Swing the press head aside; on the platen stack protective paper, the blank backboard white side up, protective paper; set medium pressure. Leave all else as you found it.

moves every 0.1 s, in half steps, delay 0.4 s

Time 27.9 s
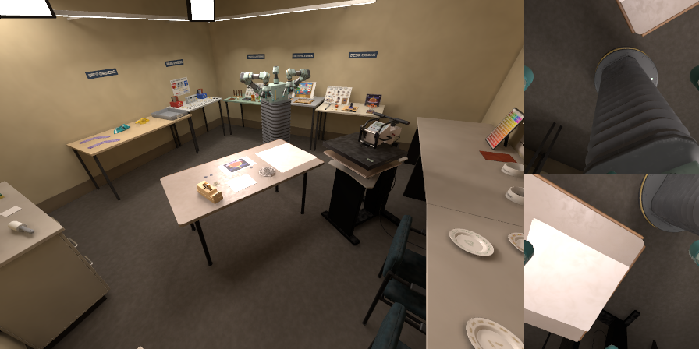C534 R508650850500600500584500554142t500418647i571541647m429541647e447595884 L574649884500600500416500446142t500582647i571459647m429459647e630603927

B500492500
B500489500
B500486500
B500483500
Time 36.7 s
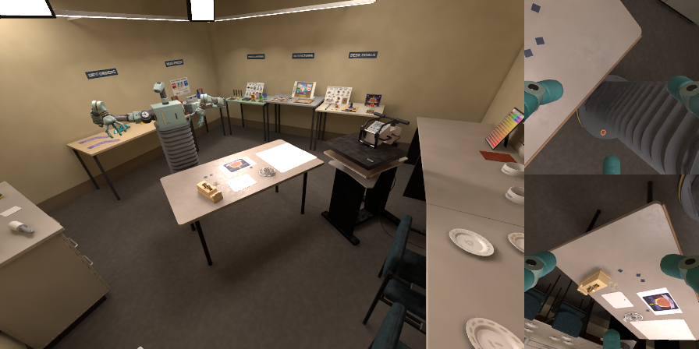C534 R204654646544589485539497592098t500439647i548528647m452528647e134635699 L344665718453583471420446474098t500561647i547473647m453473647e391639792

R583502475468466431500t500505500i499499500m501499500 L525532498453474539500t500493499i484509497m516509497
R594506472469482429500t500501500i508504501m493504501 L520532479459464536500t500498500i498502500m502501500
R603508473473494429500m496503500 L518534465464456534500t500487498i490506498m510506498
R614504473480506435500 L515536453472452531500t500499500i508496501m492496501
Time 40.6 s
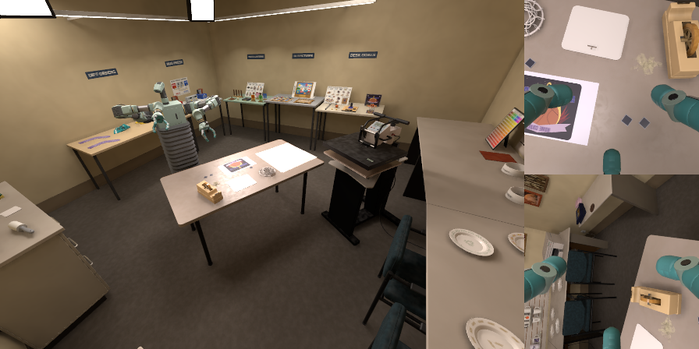C534 R292643639526547416501587549090t500447647i546526647m454527647e212613662 L374689683539583461469472409079t500548646i541477647m459477647e381627768

hold
B500497500
B500491500
B501483499
B501476499
B501469499
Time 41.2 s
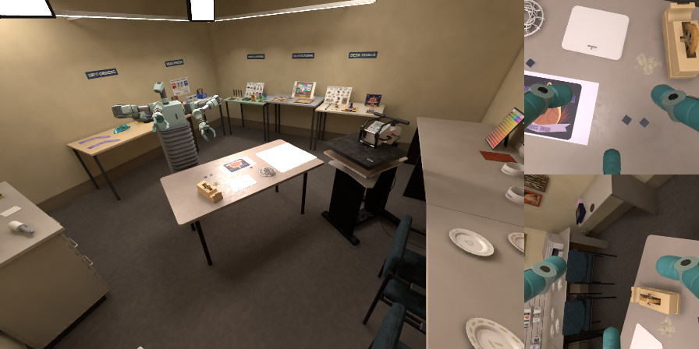C534 R292643640526547416501587549090t500447647i546526647m454527647e212613662 L374689683539583461470472409079t500548646i541477647m459477647e381627769

B501462499
B502456498
B502450498
B502445498
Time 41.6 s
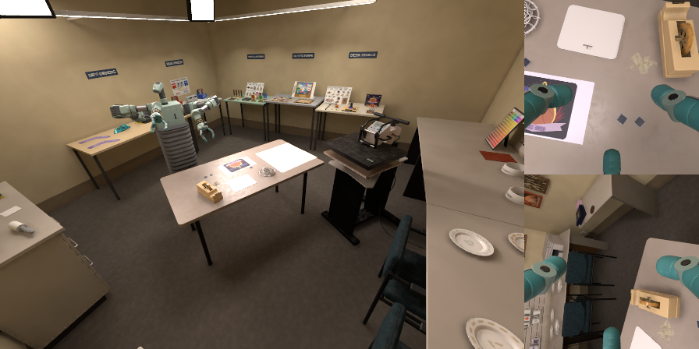C534 R288642637525547415501587548090t500447647i546526647m454527647e207613659 L370689680539584461469472409079t500548646i541477647m459477647e376627764

B502441498
B502437498
B502434498
B502431498
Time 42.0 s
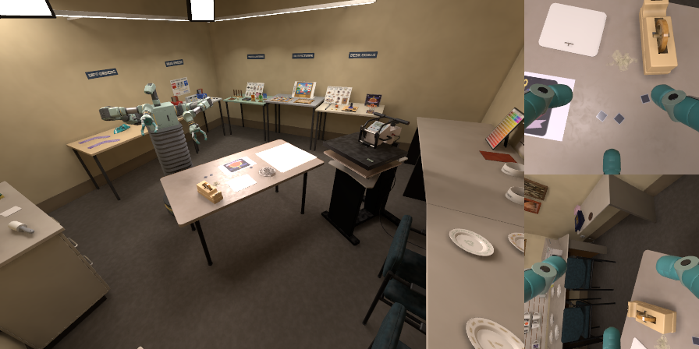C534 R274643627525547415501587549090t500447647i546526647m454527647e192613649 L357689670539583461469472409079t500548646i541477647m459477647e362627754

B502430497
B503428497
B503428498
B503429498
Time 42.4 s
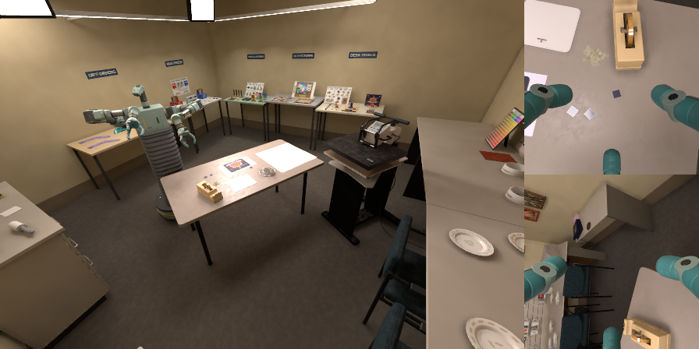C534 R251643611525547415501587549090t500447647i546526647m454527647e171613634 L333689653539583461469472409079t500548646i541477647m459477647e341627738

B502431498
B502433497
B502436498
B502440498
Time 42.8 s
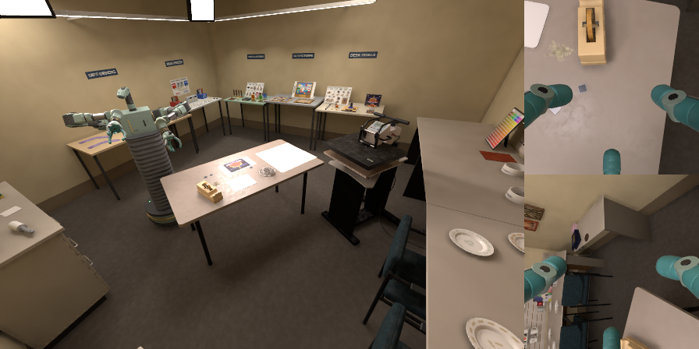C534 R225643593524547415502587549090t500447647i546526647m454527647e146613617 L308689635538583460468472410079t500548646i541477647m459477647e317627720

B502445498
B502450498
B501455499
B501461499
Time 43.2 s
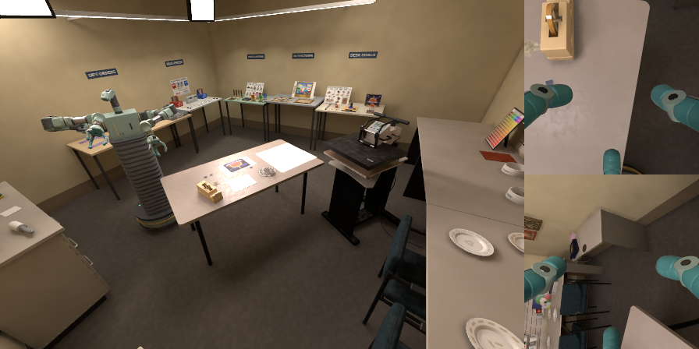C534 R201643577524547415502587549090t500447647i546526647m454527647e122613601 L284689618538583460467472410079t500548646i541477647m459477647e294627703

B501467499
B501474499
B501481499
B501489499
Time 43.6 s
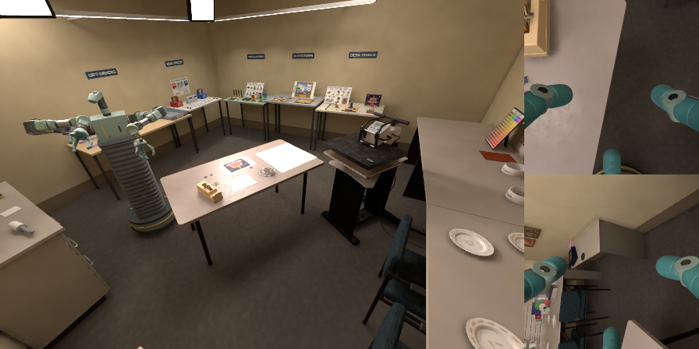C534 R184643565523547415502587549090t500447647i546526647m454527647e104613590 L268688606538583460467472410079t500548646i541477647m459477647e276627691

hold
B501500500
B504501500
B507501500
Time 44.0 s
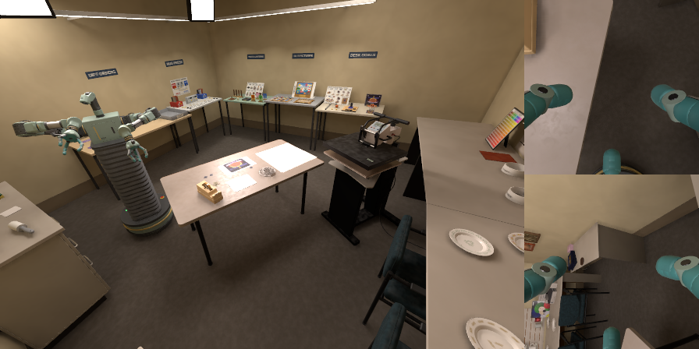C534 R172643558523547415503587549090t500447647i546526647m454527647e094613583 L256688598538583460466472410079t500548646i541477647m459477647e266627684

B510500500
B512500500
B515500501
B518500500
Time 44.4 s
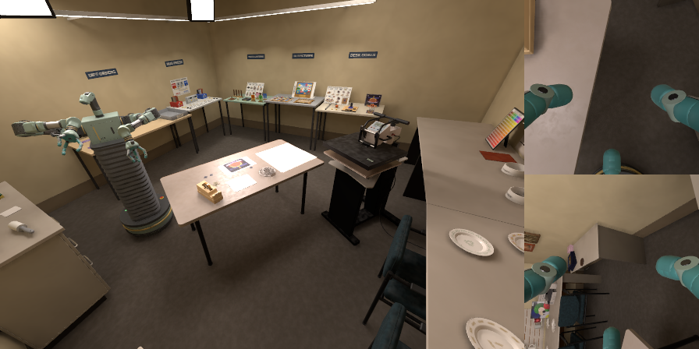C534 R173643558523547415502587549090t500447647i546526647m454527647e094613582 L256689598538583460467472410079t500548646i541477647m459477647e266627683

B520500500
B522500500
B525500501
B528500500
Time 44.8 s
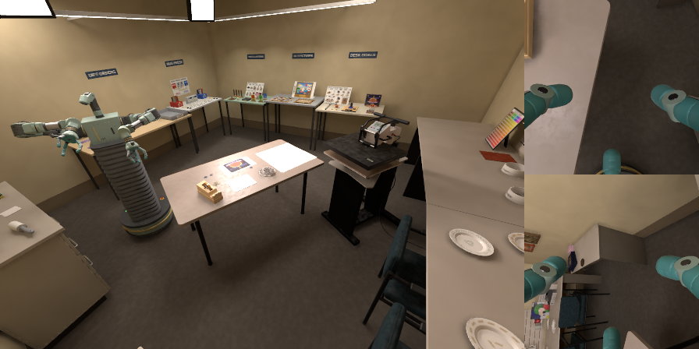C534 R175643553523547415503587549090t500447647i546526647m454527647e096613578 L258689593538583460466472410079t500548646i541477647m459477647e268627678

L498498501 B530500500
B533500500
B535500500
B537500500
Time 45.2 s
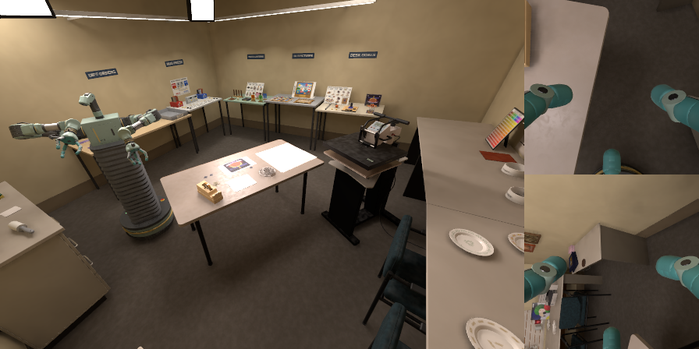C534 R179643547523547415502587549090t500447647i546526647m454527647e101613570 L263689587538583460467472410079t500548646i541477647m459477647e273627671

B539500500
B541500500
B543500500
B544500500
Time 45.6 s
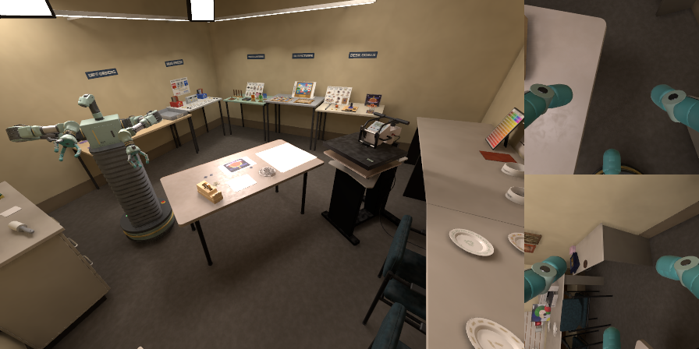C534 R187643534523547415502587549090t500447647i546526647m454527647e108613559 L271689574538583460467472410079t500548646i541477647m459477647e280627660

B546500500
B548500500
B550500500
B551500500
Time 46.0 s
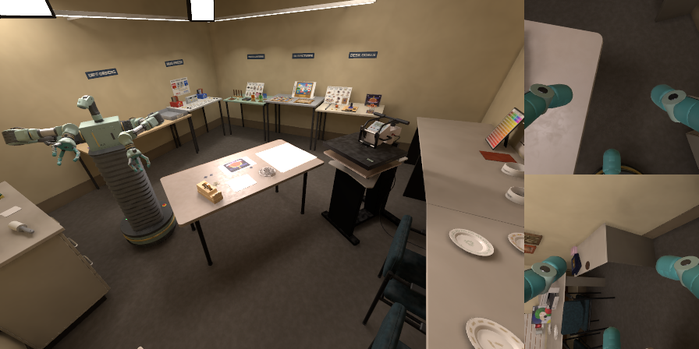C534 R196643520523547415502587549090t500447647i546526647m454527647e117613545 L279689560538583460467472410079t500548646i541477647m459477647e289627645

B552500500
B554500501
B555500501
B556500500
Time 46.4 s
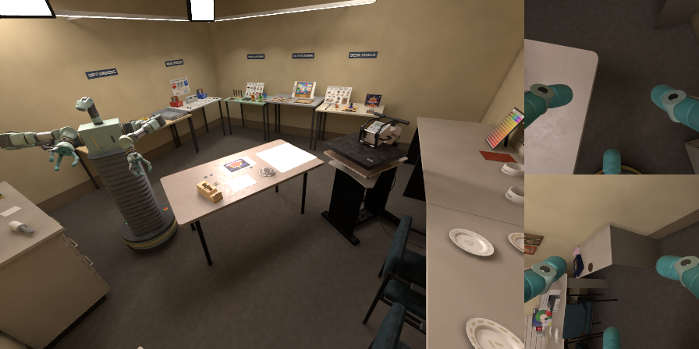C534 R206643503523547415502587549090t500447647i546526647m454527647e128613528 L290689544538583460467472410079t500548646i541477647m459477647e300627629

B557500500
B558500500
B558500500
B558500500
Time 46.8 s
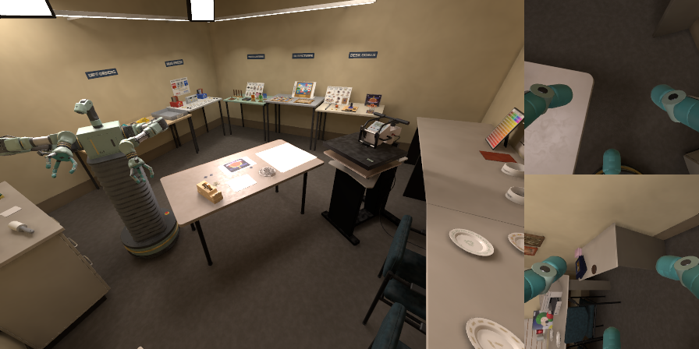C534 R217643487523547415502587549090t500447647i546526647m454527647e140613509 L300689527538583460467472410079t500548646i541477647m459477647e312627610

B559500500
B559500500
B559500500
B559500500
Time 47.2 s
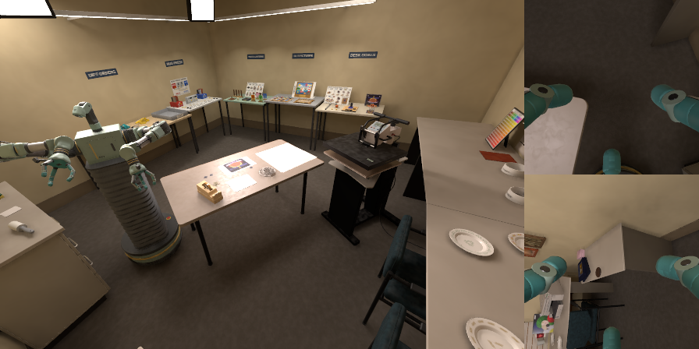C534 R231643464523547415502587549090t500447647i546526647m454527647e152613489 L315689505538583460467472410079t500548646i541477647m459477647e324627590

B560500500
B559500500
B559500501
B558500501
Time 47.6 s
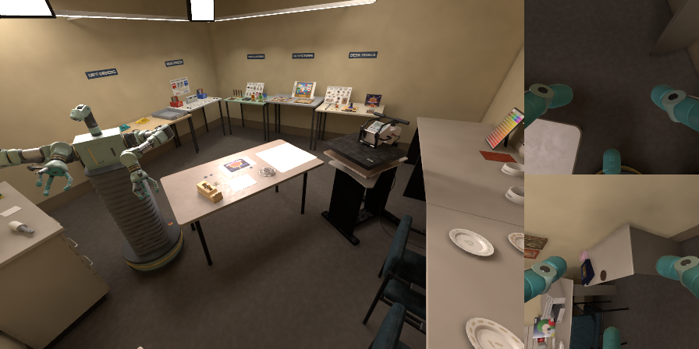C534 R244643443523547415502587549090t500447647i546526647m454527647e165613469 L328689484538583460467472410079t500548646i541477647m459477647e337627569

B558500500
B557500500
B556500500
B555500500
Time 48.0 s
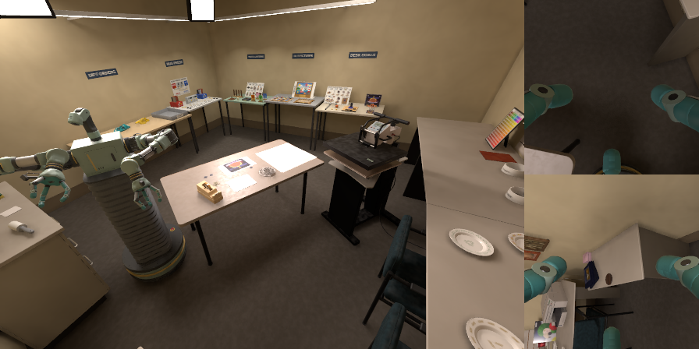C534 R256643425523547415502587549090t500447647i546526647m454527647e178613448 L339689466538584460467472410079t500548646i541477647m459477647e351627549

B554500500
B553500500
B551500500
B550500500
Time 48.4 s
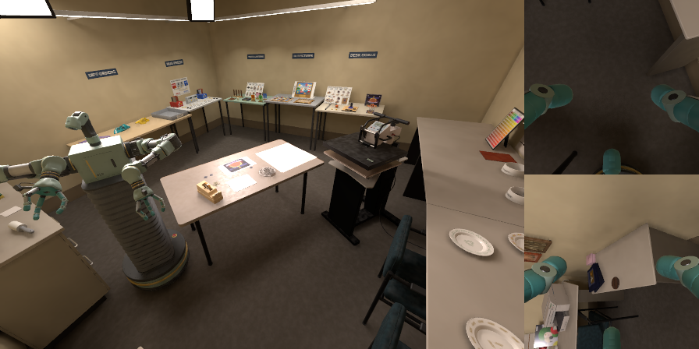C534 R270643403523547415502587549090t500447647i546526647m454527647e191613428 L354689443538583460467472410079t500548646i541477647m459477647e363627529

B549500500
B547500500
B545500500
B543500500
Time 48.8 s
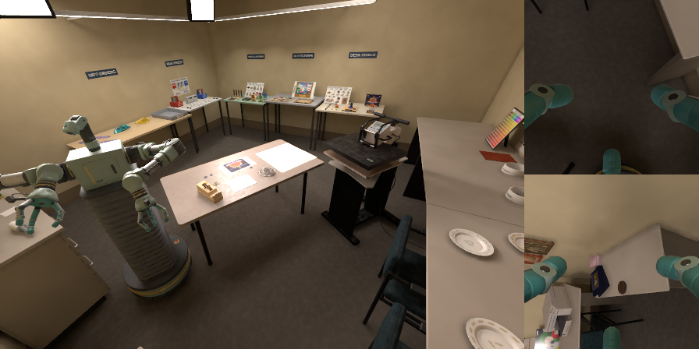C534 R282643384523547415502587549090t500447647i546526647m454527647e203613409 L365689425538583460467472410079t500548646i541477647m459477647e375627510

B542500500
B540500500
B537500501
B535500501
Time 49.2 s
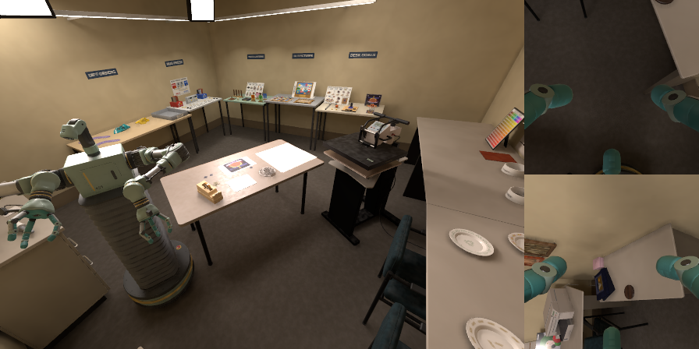C534 R293643367523547415502587549090t500447647i546526647m454527647e213613392 L376689408538584460467472410079t500548646i541477647m459477647e386627494

B533500500
B531500500
B528500500
B526500500
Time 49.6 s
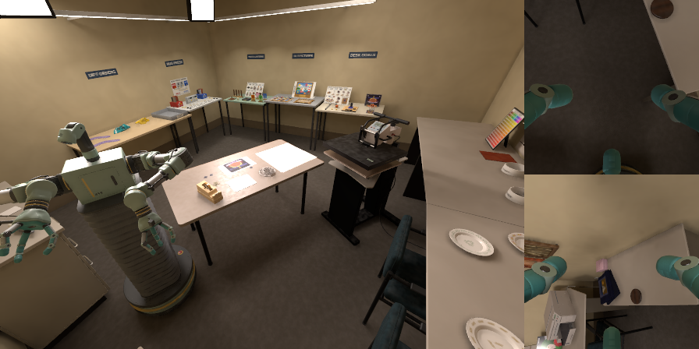C534 R302643353523547415502587549090t500447647i546526647m454527647e222613378 L385689394538584460467472410079t500548646i541477647m459477647e394627480

B524500500
B521500500
B518500500
B516500500
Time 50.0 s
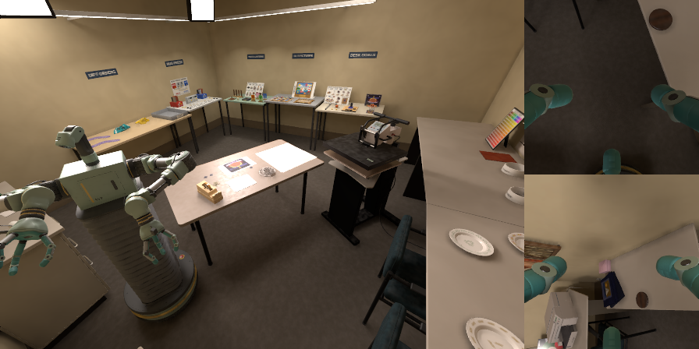C534 R308643344523547415502587549090t500447647i546526647m454527647e229613367 L391689384538583460467472410079t500548646i541477647m459477647e401627469

B513500500
B510500500
B508500500
B506500500
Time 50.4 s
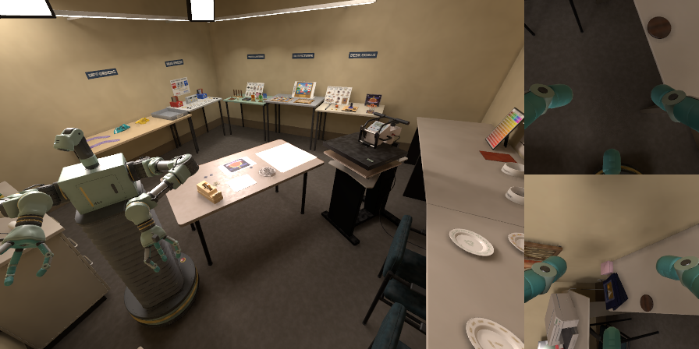C534 R313643335523547415502587549090t500447647i546526647m454527647e234613360 L397689375538584460467472410079t500548646i541477647m459477647e406627461

hold
hold
B502500502
B504500505
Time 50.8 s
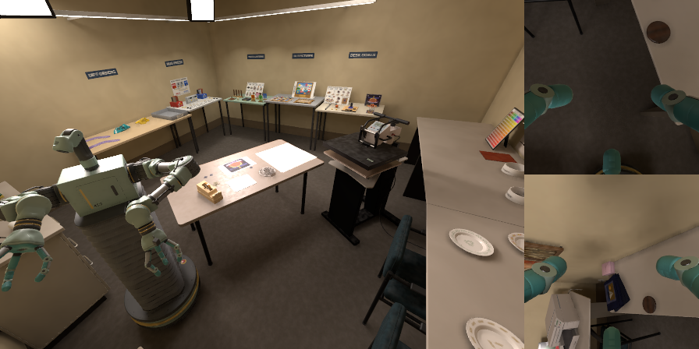C534 R316643331523547415502587549090t500447647i546526647m454527647e237613356 L399689372538583460467472410079t500548646i541477647m459477647e409627457

B507500507
B509500508
B511500510
B512500513
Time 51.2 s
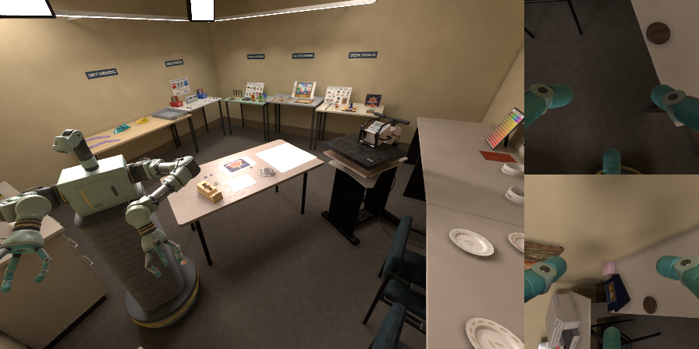C534 R316643330523547415502587549090t500447647i546526647m454527647e237613355 L400688371538583460467472410079t500548646i541477647m459477647e409627457

B514500515
B517500516
B519500518
B521500520
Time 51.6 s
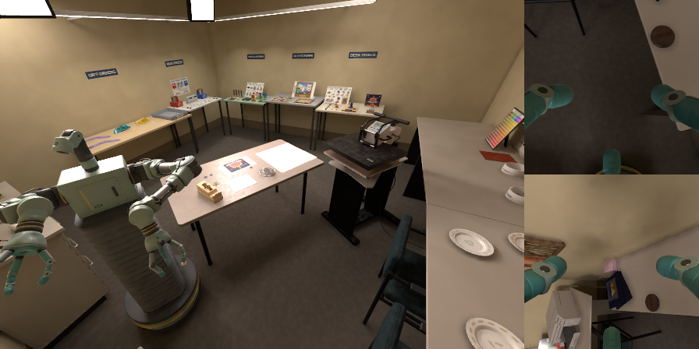C534 R322643328525547415501587549090t500447647i546526647m454527647e242613351 L404689371539584461469472409079t500548646i541477647m459477647e411627457

B522500522
B524500524
B526500526
B529500528
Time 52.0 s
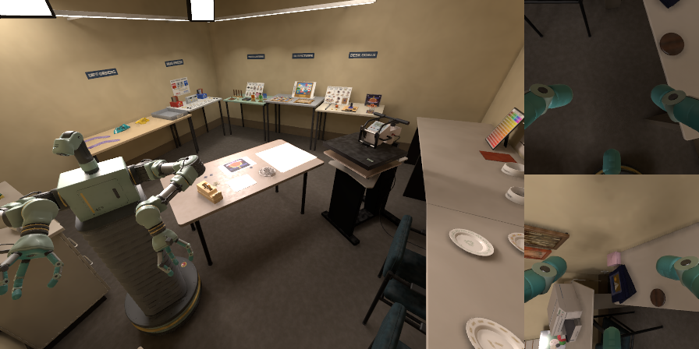C534 R332643325529547417499587549090t500447647i546526647m454527647e252613344 L412688372541583463473472408079t500548646i541477647m459477647e416627457

B530500530
B532500532
B533500533
B535500534
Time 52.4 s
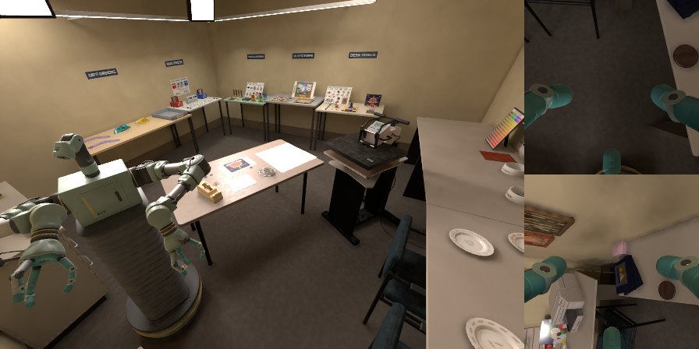C534 R348643320535547419495587549090t500447647i546526647m454527647e266613334 L425689372543583466480472406079t500548646i541477647m459477647e422627458

B537501536
B539501538
B540501540
B541500541
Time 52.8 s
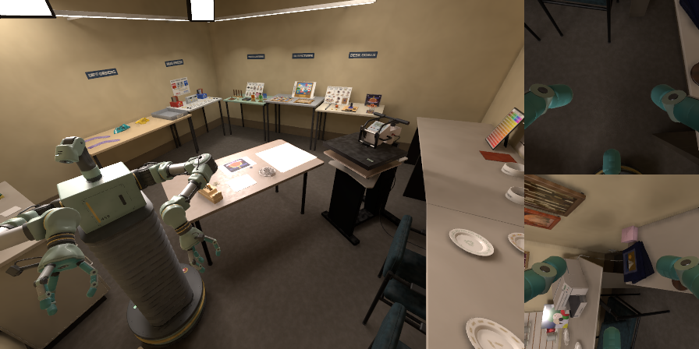C534 R369643316542547422491587548090t500447647i546526647m454527647e286613322 L441689375546583470488472405079t500548646i541477647m459477647e430627460

B543501542
B545501544
B546501545
B547501547
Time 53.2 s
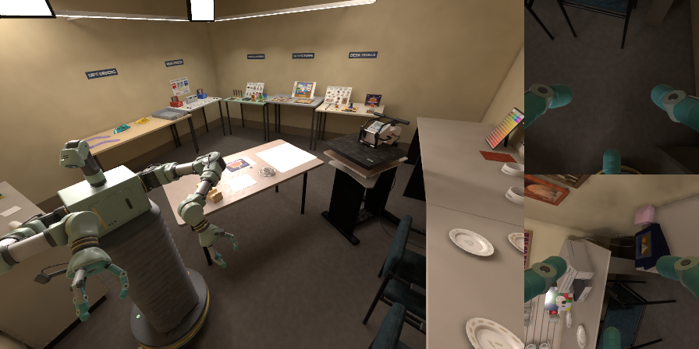C534 R394643314550547427486587547090t500447647i546526647m454527647e312613311 L459689380549583475499472404079t500548646i541477647m459477647e440627464

B548501548
B549501549
B551501550
B552501551
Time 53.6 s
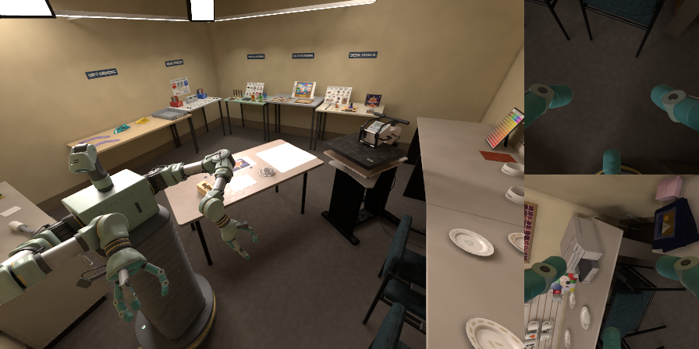C534 R424643315559547434480587545090t500447647i546526647m454527647e343613301 L480689388552583481511472405079t500548646i541477647m459477647e451627469

B553501552
B553502553
B555502554
B555501554
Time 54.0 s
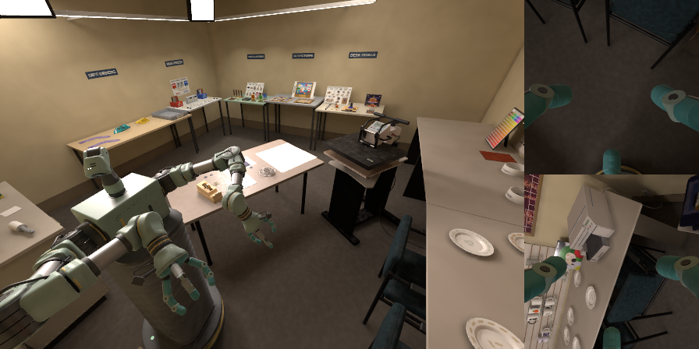C534 R453643319567547442475587542090t500447647i546526647m454527647e378613295 L500689399554583488522472407079t500548646i541477647m459477647e462627477

B556501555
B557502556
B558502557
B558502557
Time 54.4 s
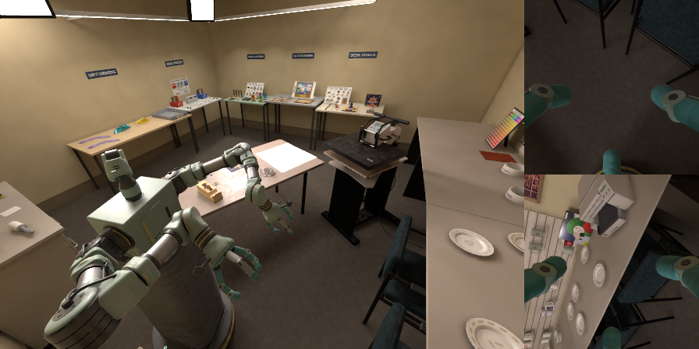C534 R492643331575547454468587537090t500447647i546526647m454527647e418613295 L524689418555583497538472412079t500548646i541477647m459477647e472627487

B558502558
B559502558
B559502558
B559502558
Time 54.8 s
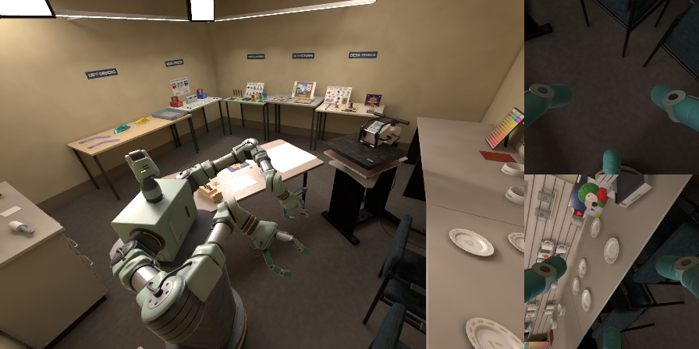C534 R526643348582547467463587531090t500447647i546526647m454527647e459613300 L544688439555583506552472419079t500548646i541477647m459477647e482627498

B560502559
B560502559
B560502559
B560502559
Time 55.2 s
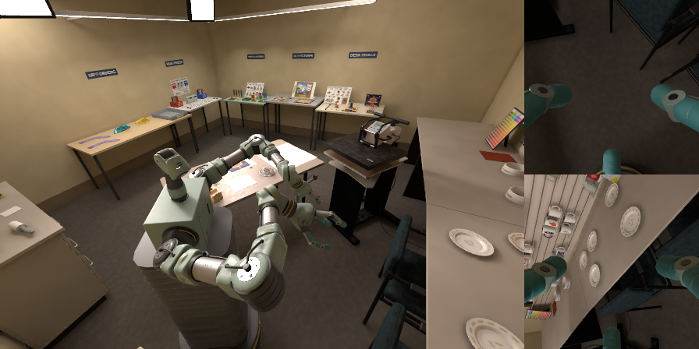C534 R555643368586547479458587526090t500447647i546526647m454527647e500613313 L559689461553583514563472428079t500548646i541477647m459477647e490627512

B560502559
B559502559
B559502559
B559502558
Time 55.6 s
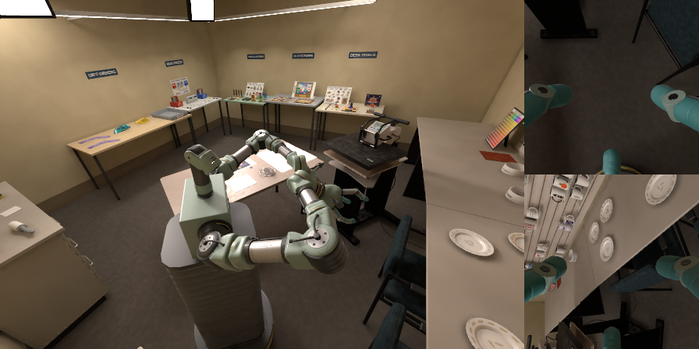C534 R587643400588547496454587517090t500447647i546526647m454527647e539613333 L574689492550583524576472441079t500548646i541477647m459477647e495627528

B559502558
B558502557
B557501557
B557501556
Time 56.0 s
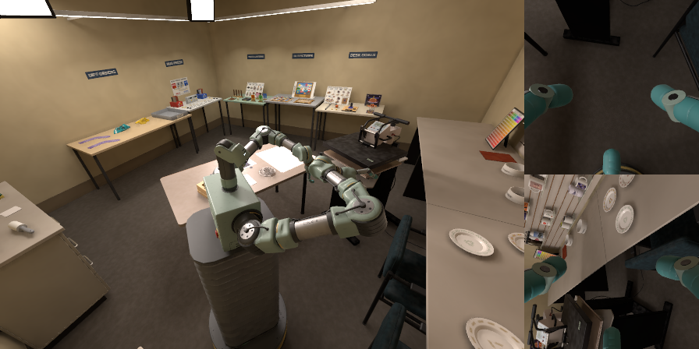C534 R610643434588547511452587509090t500447647i546526647m454527647e574613359 L581689522545583532585472455079t500548646i541477647m459477647e498627543

B557502556
B556502555
B555502554
B554501553
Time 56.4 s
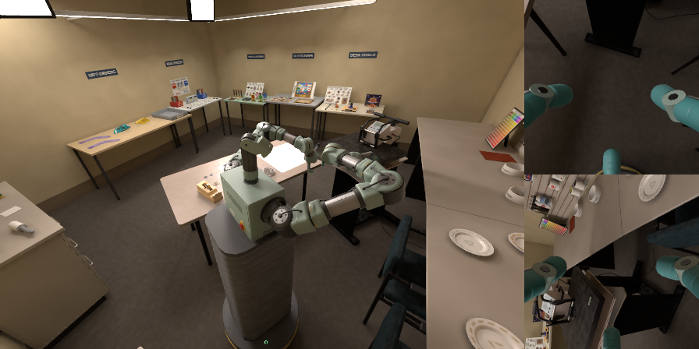C534 R625643465585547524451587502090t500447647i546526647m454527647e603613390 L584689548540583538590472467079t500548646i541477647m459477647e498627559

B553501553
B552501552
B551502550
B550502549
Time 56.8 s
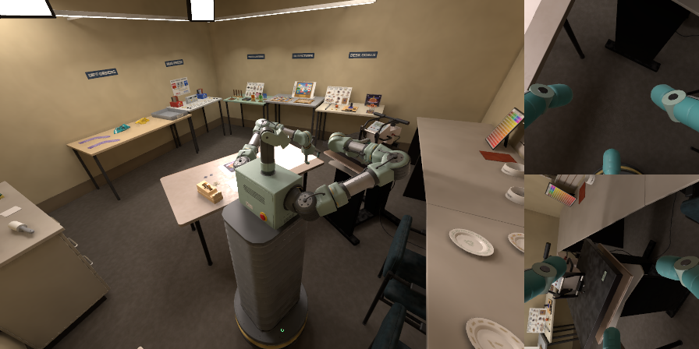C534 R636643501580547537451587494090t500447647i546526647m454527647e627613424 L582689577533583544594472482079t500548646i541477647m459477647e495627574

B549501548
B548501547
B546501546
B545501545
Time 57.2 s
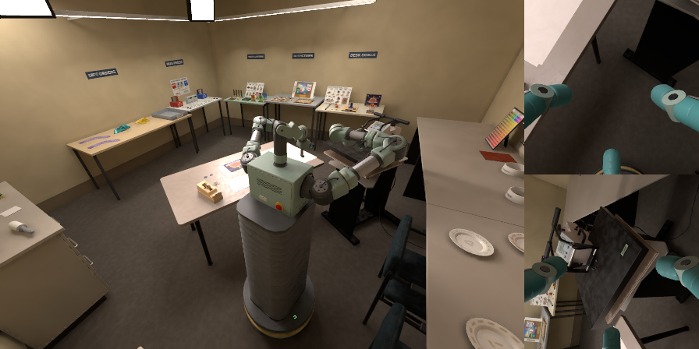C534 R641643541573547550453587486090t500447647i546526647m454527647e643613459 L575689607525583549596472498079t500548646i541477647m459477647e491627588

B543501543
B542501541
B541501540
B539500539
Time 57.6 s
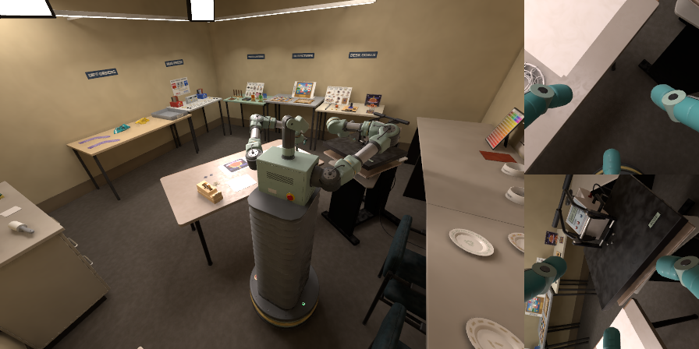C534 R640643574565547559455587480090t500447647i546526647m454527647e654613492 L566689630518583552595472512079t500548646i541477647m459477647e485627599

B537500537
B536500535
B535501534
B533500532
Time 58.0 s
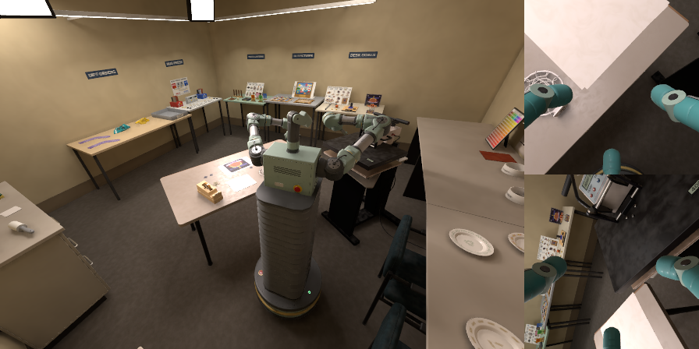C534 R635643602558547567458587475090t500447647i546526647m454527647e659613523 L555689649512583554593472523079t500548646i541477647m459477647e478627609

B530500530
B529500529
B527501527
B525500525
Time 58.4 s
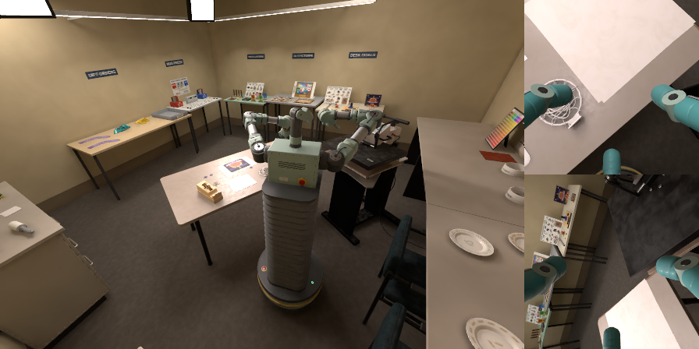C534 R629643626550547573461587470090t500447647i546526647m454527647e660613550 L544689664506583555590472533079t500548646i541477647m459477647e472627616

B523500523
B522500521
B520500519
B517500517
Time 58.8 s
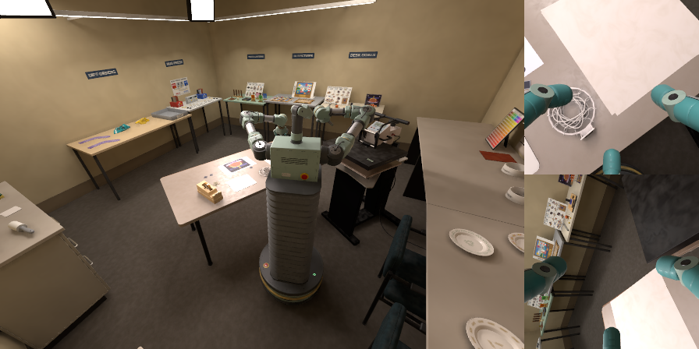C534 R622643645544547577464587467090t500447647i546526647m454527647e660613571 L534689675501583555587472540079t500548646i541477647m459477647e466627622

B515500515
B513500513
B512500512
B510500510
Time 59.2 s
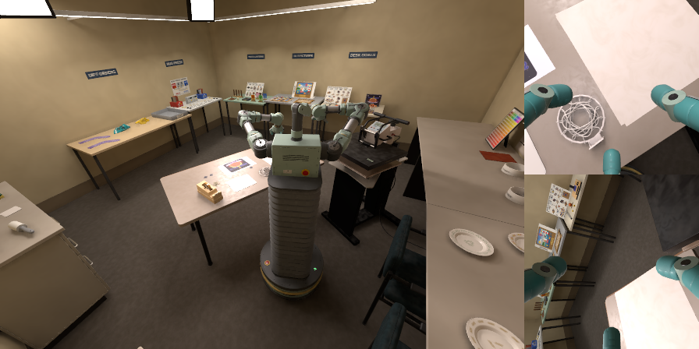C534 R615643659539547579466587465090t500447647i546526647m454527647e658613587 L526689683498583555585472545079t500548646i541477647m459477647e462627626

B507499507
B505499505
hold
hold
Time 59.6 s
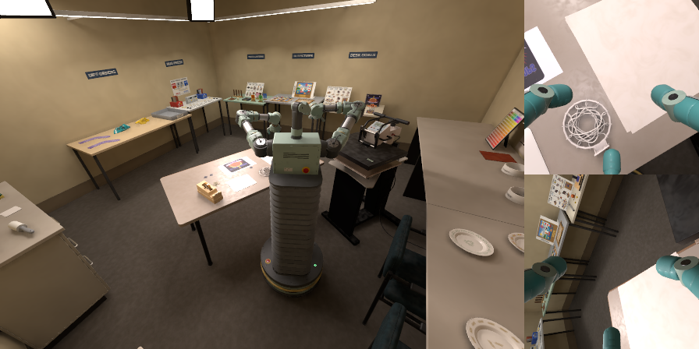C534 R611643666536547580467587464090t500447647i546526647m454527647e656613597 L521689688496583555583472548079t500548646i541477647m459477647e459627628

hold
hold
hold
hold
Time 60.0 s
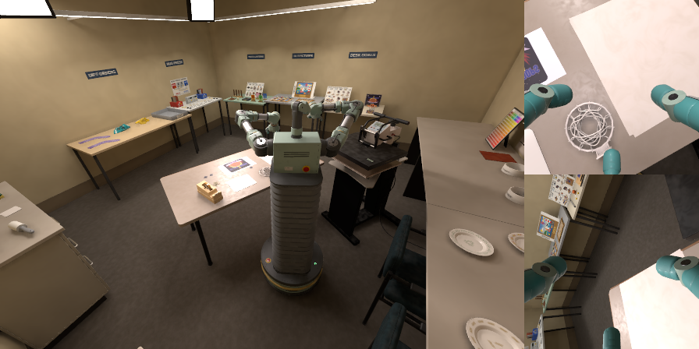C534 R609643670535547581468587463090t500447647i546526647m454527647e656613601 L518689690495584555582472550079t500548646i541477647m459477647e458627629

hold
R498506496e500514504 L499506498e503512503
R500520496e500528504 L498520496e503526503
R500538496e500546504 L498538496e503544503
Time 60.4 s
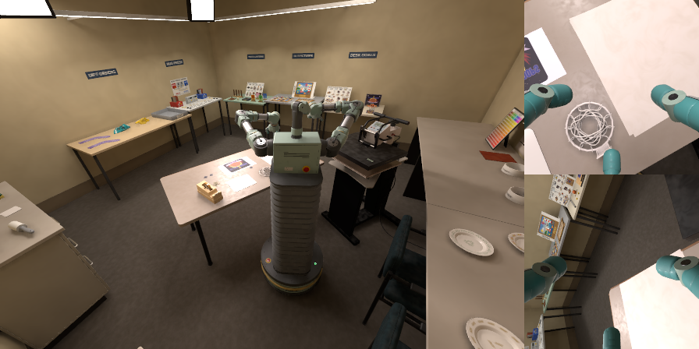C534 R609643670535547581468587463090t500447647i546526647m454527647e656613601 L518688690495583555582472550079t500548646i541477647m459477647e458627629

R501552497e500558504 L498552496e503558503
R499562498e500564506 L501560497e504564505
R499554498e500560504 L501552497e503558503
R498550496e500558504 L501548497e503556503
